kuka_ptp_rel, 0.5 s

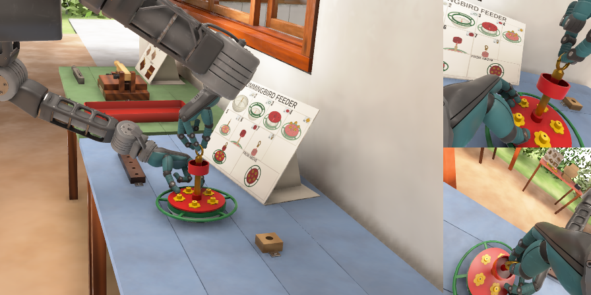R joints 54 25 -77 85 85 -90 -104, 430 -65 191, 16 -5 -99, -93 32 -17, 6, tips 15 36 125, 24 52 126, 6 62 126, -10 40 66. L joints -3 15 -35 80 73 -14 -8, 433 -16 56, 3 -78 -63, -99 5 -10, 52, tips 16 -13 124, 24 -80 125, 6 -80 126, -10 -40 66. Torso joints 551. Base. Camera -281 -1199 640, 54 78 -32, 83 -55 6

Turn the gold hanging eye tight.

R: PTP_REL {A1 -1.68, A2 1.84, A3 1.96, A4 1.81, A5 -0.41, A6 3.41, A7 8.25}
R: GRIP(0.0)
R: SET_thumb({thumb_x 4.3, thumb_y 29.9, thumb_z -15.4})
R: SET_index({index_x -4.0, index_y -13.9, index_z -7.9})
R: SET_middle({middle_x -0.9, middle_y -17.0, middle_z -8.1})
R: SET_ring({ring_x 0.0, ring_y 0.1, ring_z -4.4})
L: PTP_REL {A1 0.04, A2 -0.02, A3 -0.03, A4 -0.05, A5 0.07, A6 0.02, A7 -0.06}
L: GRIP(49.4)
L: SET_thumb({thumb_x -0.5, thumb_y -1.1, thumb_z 0.3})
